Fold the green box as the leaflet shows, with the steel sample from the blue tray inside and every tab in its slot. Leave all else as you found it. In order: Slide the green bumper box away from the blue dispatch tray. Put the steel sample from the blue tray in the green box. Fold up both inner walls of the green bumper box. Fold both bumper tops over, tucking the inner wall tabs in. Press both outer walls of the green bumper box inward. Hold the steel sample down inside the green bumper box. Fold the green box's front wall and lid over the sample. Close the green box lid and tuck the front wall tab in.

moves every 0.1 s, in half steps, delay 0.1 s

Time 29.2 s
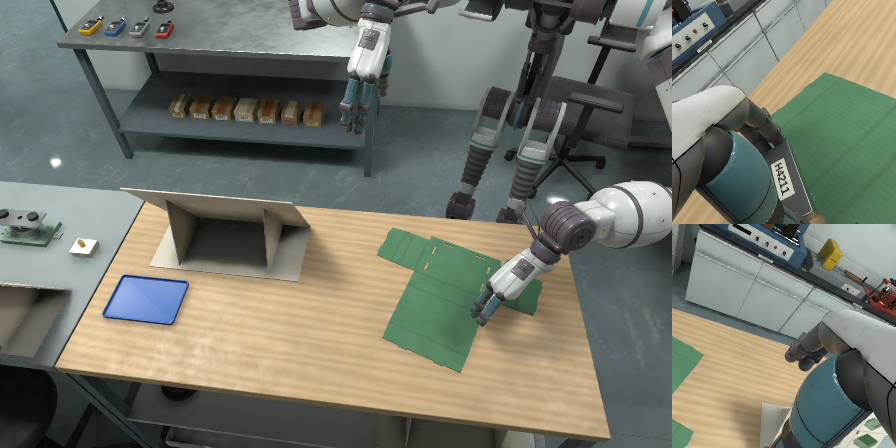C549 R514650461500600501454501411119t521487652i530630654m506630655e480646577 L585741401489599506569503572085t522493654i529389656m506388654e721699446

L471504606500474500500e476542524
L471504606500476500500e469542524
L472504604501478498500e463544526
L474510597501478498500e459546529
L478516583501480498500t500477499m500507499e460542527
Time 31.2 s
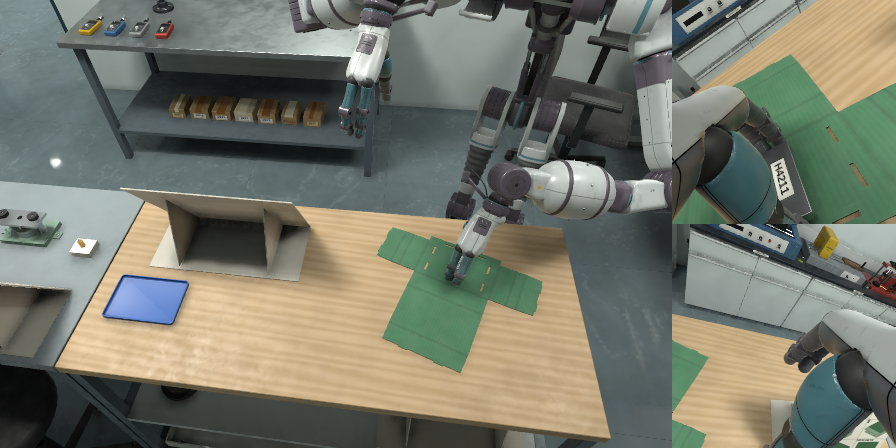C549 R516652460510599499446504416113t522491653i530624655m506626654e481647576 L576752433488599504547502588087t521495654i529388656m506387654e710716458

R510522482495528469500t500511500i500491500m500489500 Lt500501500i500499500m500499500
R509520484496530472500t500511500i500490500m500489500 L502498501i500499500m500498500
R509522484496530472500t500510500i500489500m500489500 L502476501t500505500i500495500m500494500
R509522484498528474500t500510500i500489500m500489500 L500456500t500511499i500493500m500490500
R505512489499518483500t500511500i500490500m500489500 L498458499t500509499i500490499m500492500
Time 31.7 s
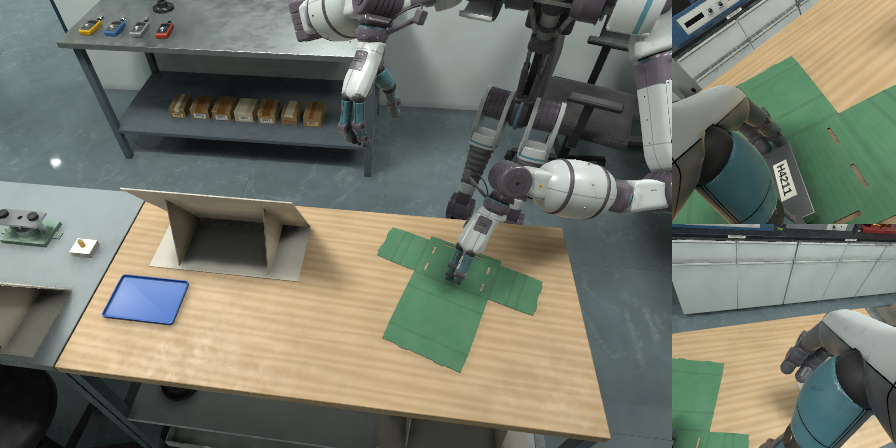C549 R520658455536593489428520434077t522509654i530606655m506607654e482654575 L576748433488599503548503588099t521500654i529382656m506381654e710716457

Rt500510500i500490500m500489500 Li500494499
Rt500509500i500490500m500490500 Lt500502500i500498500
Rt500507500i500495500m500495500 Li500501500m500500501
Rt500502500i500496500m500497500 Lt500501500
R500500500t500502500
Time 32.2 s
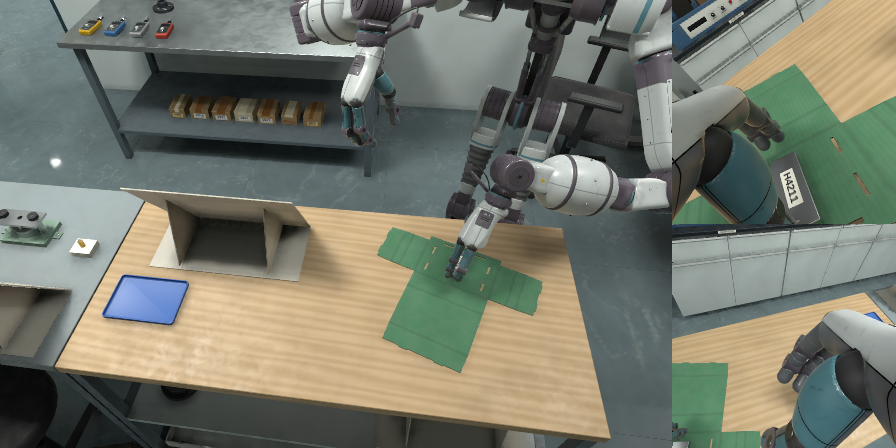C549 R520658454538592488426522436053t522521654i530594655m506594654e482654574 L576746434488599503548503588109t521506653i529378655m506377655e709715457

Ri500497500m500498500
Rt500507499i500495499m500497499 L498498499
Rt500501500i500500499m500499500
Ri500502500m500501500
hold
Rt500499500m500501500
